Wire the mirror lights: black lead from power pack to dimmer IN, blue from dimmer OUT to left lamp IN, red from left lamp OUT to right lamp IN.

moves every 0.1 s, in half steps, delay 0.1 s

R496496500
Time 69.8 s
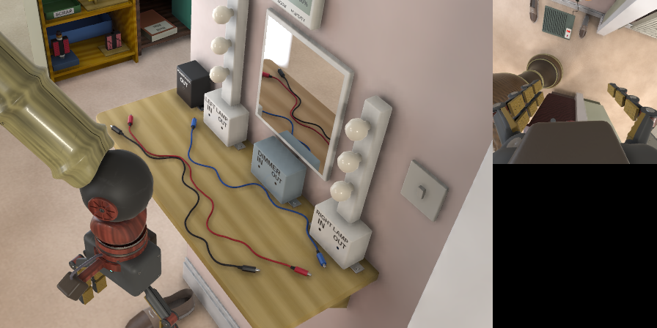C543 R475696379499600500580501440132e396562400

B503500500
B510500500
B520500500
B529499500
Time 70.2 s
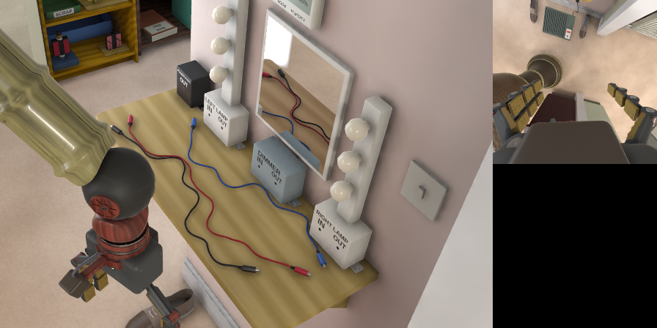C543 R476696381499600500580501440132e397562401

B535499500
B537499500
B535500500
B531500499
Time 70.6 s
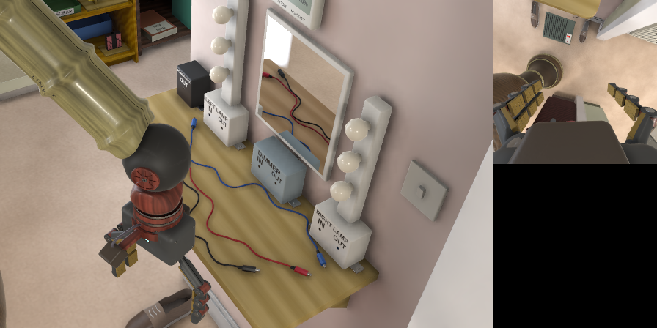C543 R486696394499600500580501440132e406562412

B523499499
B513499500
hold
hold
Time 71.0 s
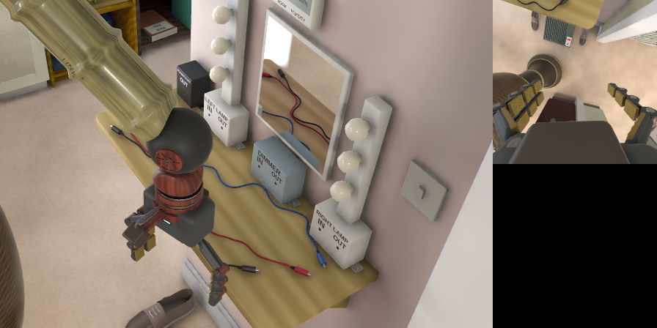C543 R491696400499600500580501440132e411561420

hold
R500498504
hold
hold
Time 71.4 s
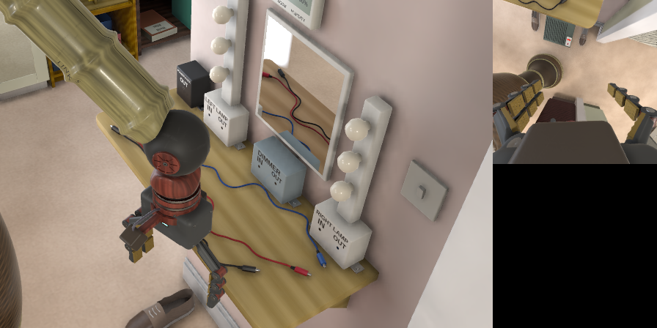C543 R490696399499600500580501440132e412562420

hold
hold
R490500514500492500460
R485506534500484500460
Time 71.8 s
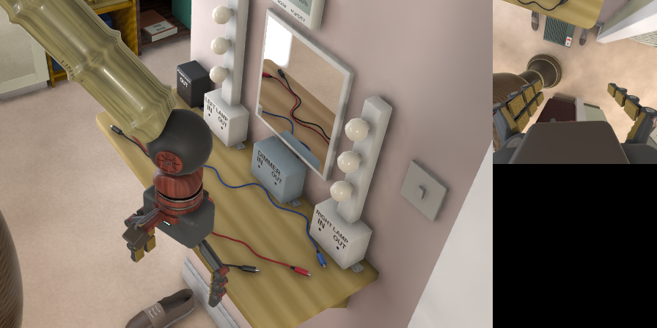C543 R491696400499600500580501441132e412562420

R477512564500478500460
R472518587500476500500
R466522601500474500460
R464522603502472498460
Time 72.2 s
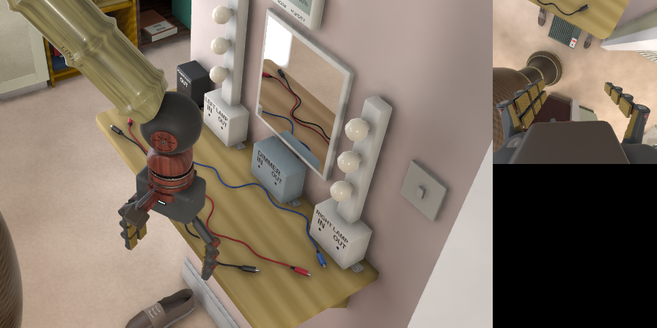C543 R487700412499600499588501453122e410561425

R462522603502472498460
R462524603502474500460
R464524605502474502460
R464524605502474500460
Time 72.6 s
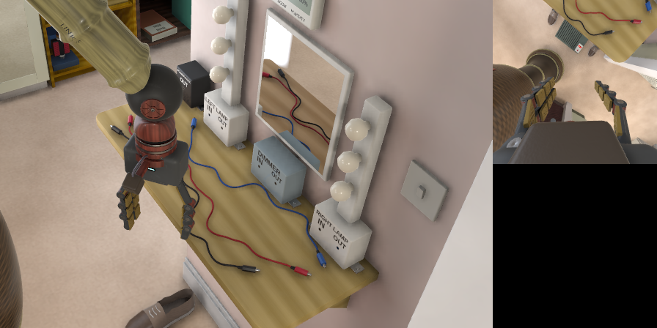C543 R479706437500600499596500474082e407560433

R464524605504474500468
R464524607504474500500
R462524607502474500500
R462524605502474500500
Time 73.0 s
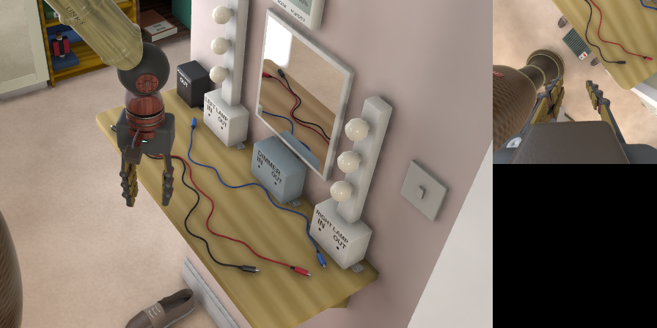C543 R473711457500600499600500490050e407562441

R464524605504474500500
R464524605504472500500
R464524605502472502500
R464524607502474502500
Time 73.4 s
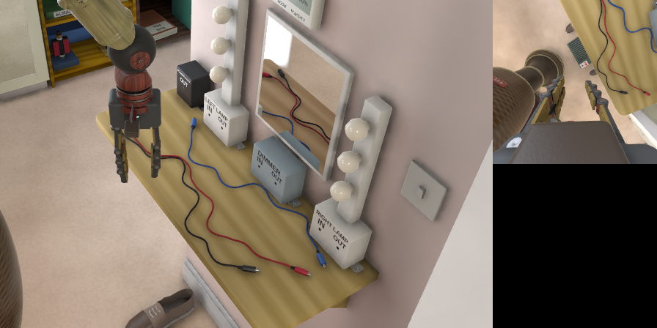C543 R464718482500600499599500513045e408564452

R464526607504474500500
R464526605504474500500
R464526605504474500500
R466524605504474500500
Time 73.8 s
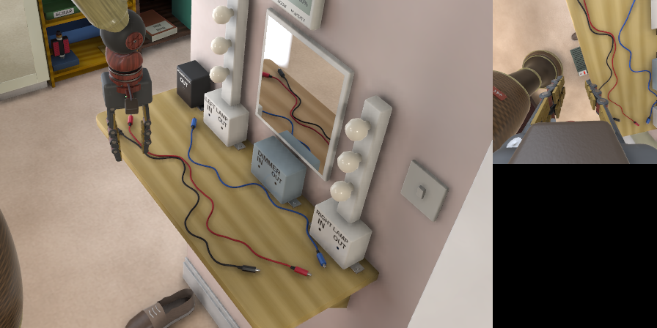C543 R457724505500600499595500532045e410569464

R466526605502472502500
R466526605502472502500
R466528605502474500500
R468528603504474500500
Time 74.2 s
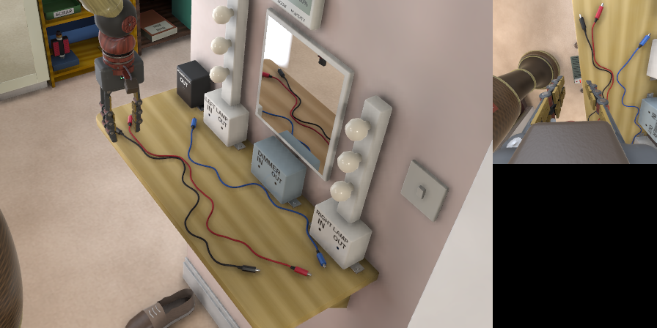C543 R450730528500600499586501550045e410576479

R468530601504474500500
R468532601504474500500
R470536593502472500500
R476538579502474502500
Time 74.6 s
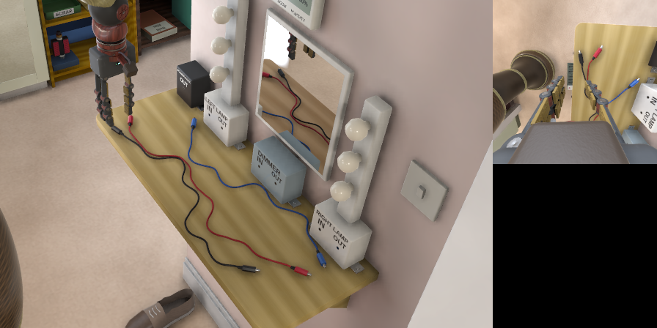C543 R443736547500600499577500564045e408584493

R485532550502480502500
R494524524504486500500
R500510506
hold
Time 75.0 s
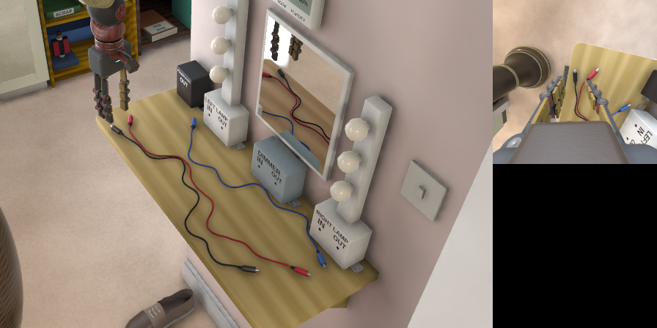C543 R440744560500600499566501575045e408592502

hold
hold
R500498498
R502496498
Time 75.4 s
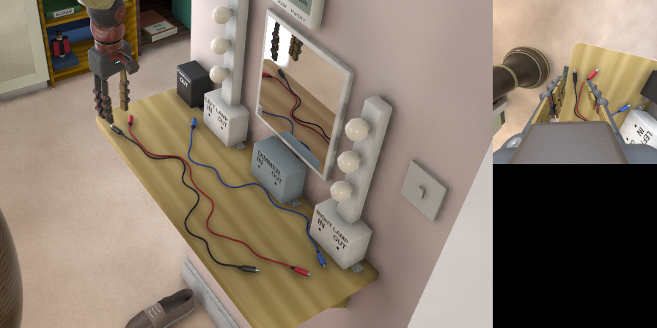C543 R440744560500600500565500576045e408592502

R502494496
hold
hold
hold
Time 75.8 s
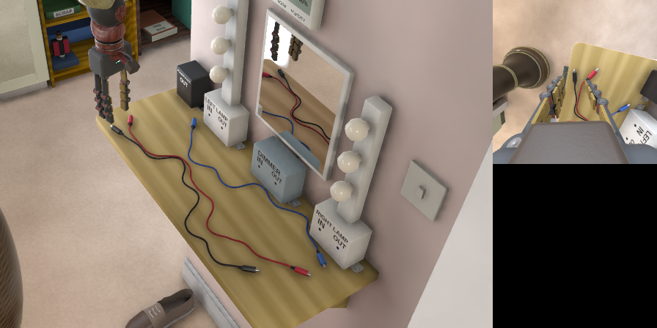C543 R440744560500600500565500576045e408592502

R502506496500500500477
R502518494
R504532492
R506540492
R506542492
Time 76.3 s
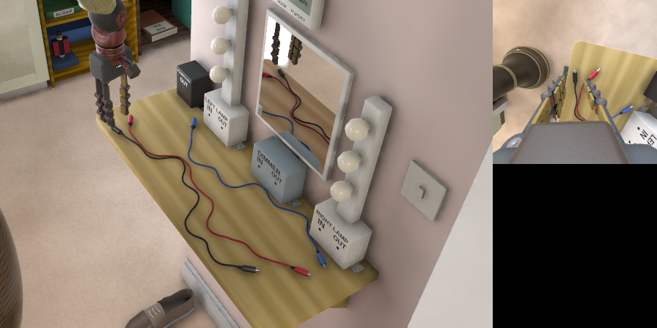C543 R440747559500600500565500576042e409595504

R506536494
R502530494
R500524494
R500518496
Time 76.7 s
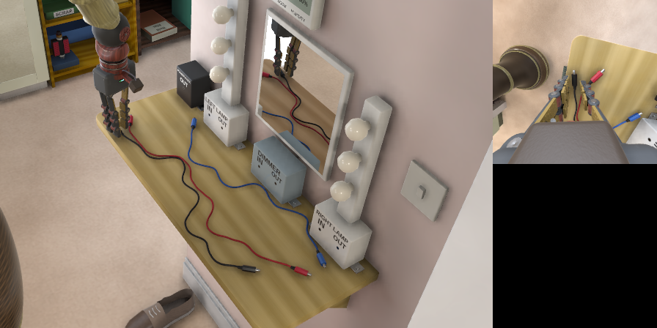C543 R441757558500600500565500576022e412601506

R500512498
R500508498500500500490
R500508498500500500478
hold
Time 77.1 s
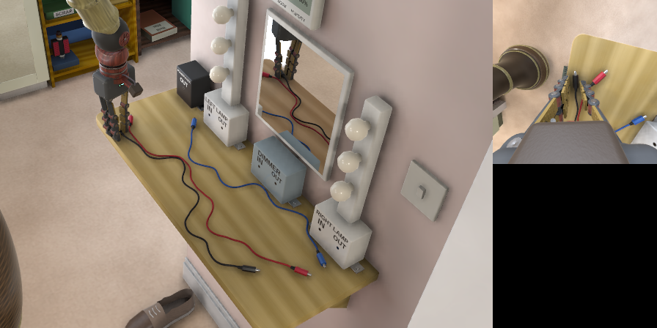C543 R441759558500600500565500576022e412603508

hold
R500508498
hold
hold
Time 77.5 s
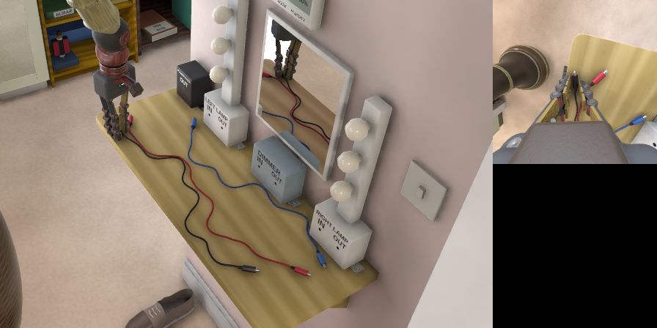C543 R441759558500600499565501576018e412603508

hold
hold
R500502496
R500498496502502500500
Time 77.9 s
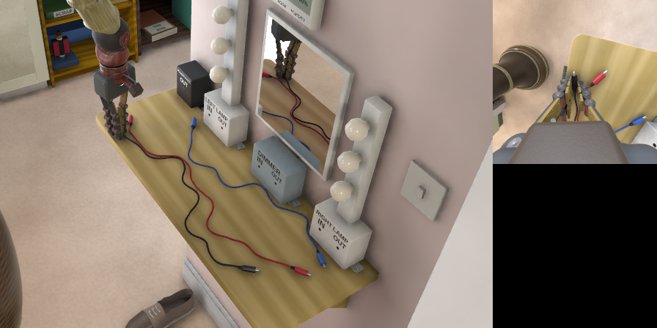C543 R441759558500600500565501576011e412603508

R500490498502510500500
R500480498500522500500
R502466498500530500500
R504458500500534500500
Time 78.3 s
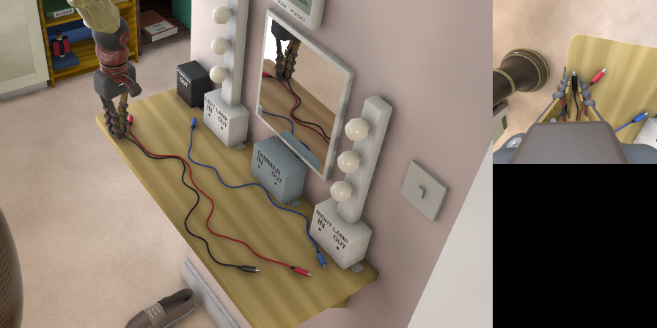C543 R441758558500600500571500570011e412602507

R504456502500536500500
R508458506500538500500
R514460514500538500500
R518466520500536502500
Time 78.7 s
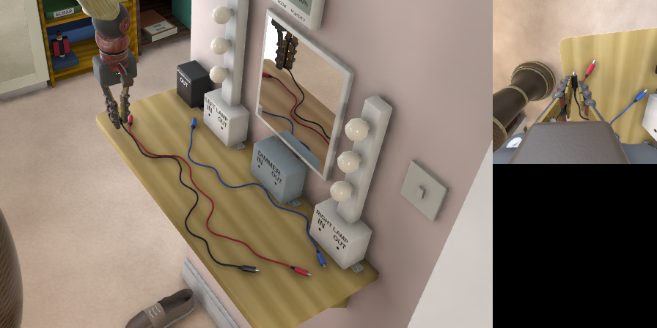C543 R442750559500600500587500549013e411596504

R520472524500536502500
R523478526500538500500
R525484528500538500500
R527488529502536500500
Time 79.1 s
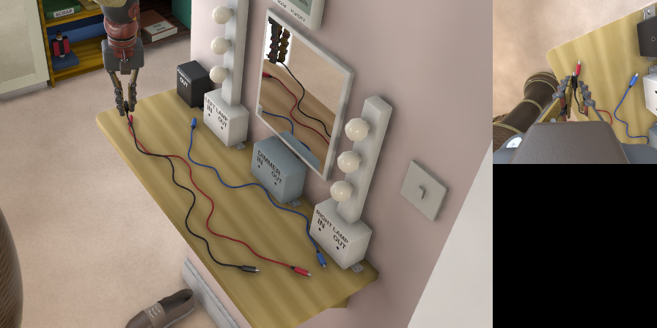C543 R446745564499600500596501526012e411596505

R527494529502536500500
R529496531500536498500
R527502529500536500500
R527504529502536500500
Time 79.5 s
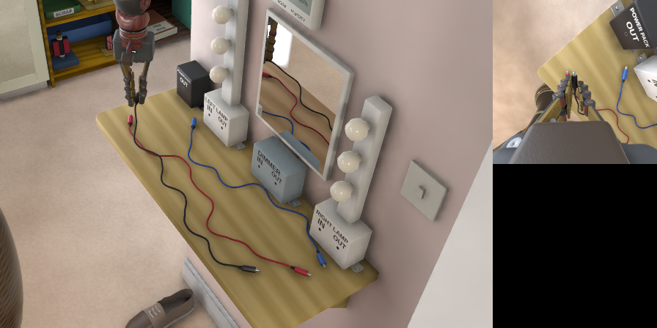C543 R453743572500600500600500495011e414600507

R529506527502538500500
R527508525502538500500
R527508527502536498500
R527510527500536498500
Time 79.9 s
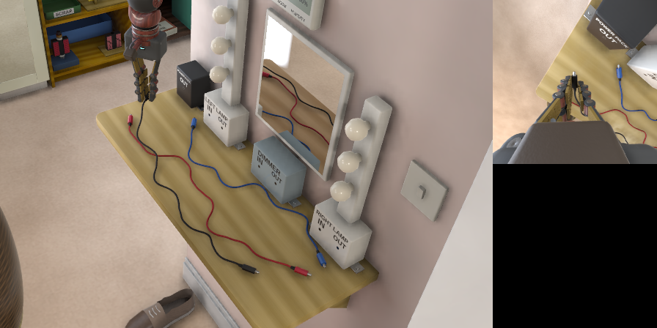C543 R458745579499600500595500468011e417606511

R527512525500536500500
R528512523502536500500
R526510521502538500500
R524506518502538500500
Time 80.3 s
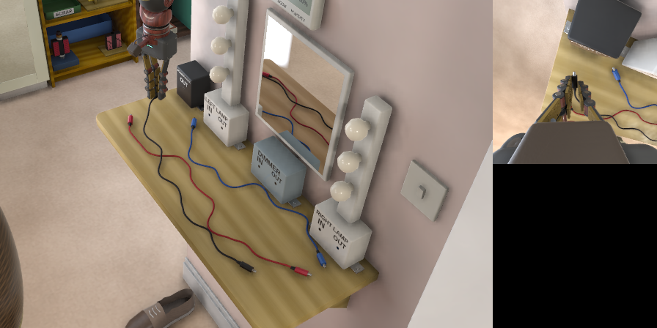C543 R464748585500600499584500446011e420614515

R522502514502536500500
R518500510502534500500
R512498504500528500500
R506496502500520498500
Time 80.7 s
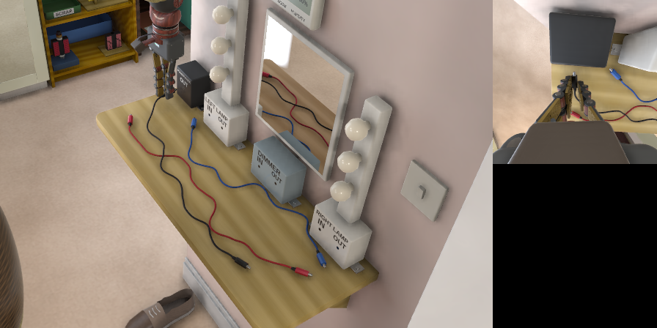C543 R469750589500600500564500423011e423619516

R502496498
R500496496500502500500
hold
hold
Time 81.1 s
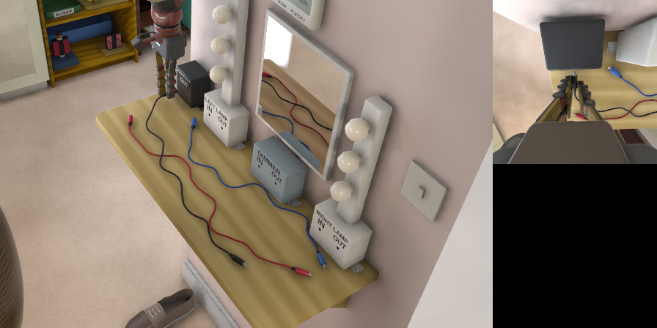C543 R470750590501600500557500418011e423619517

hold
hold
hold
R498496496
hold
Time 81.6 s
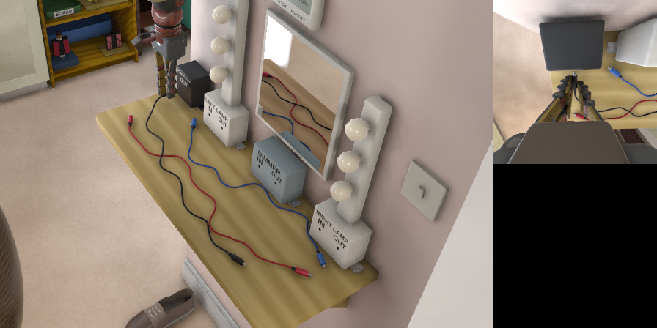C543 R470750590500600500557500418011e423620517

hold
hold
R508494500
R514494502
R514494504
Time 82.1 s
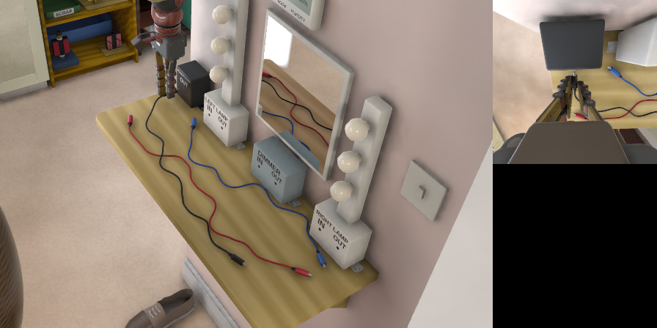C543 R470750590500600500557500418011e423620517

R512496504
R512494508502500500500
R514492508504500498500
R516490510
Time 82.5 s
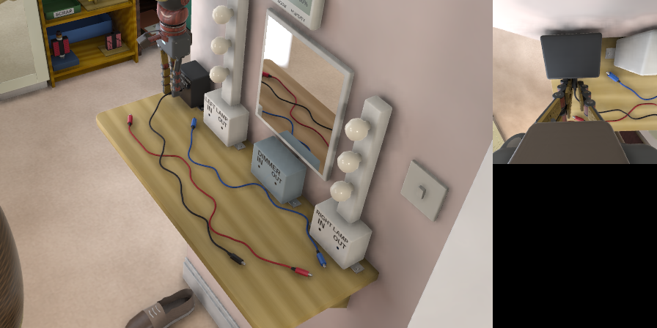C543 R473750591500600500557500418011e425622517

R520488512
R520486512504500496500
R520486512
R522486512506500494500
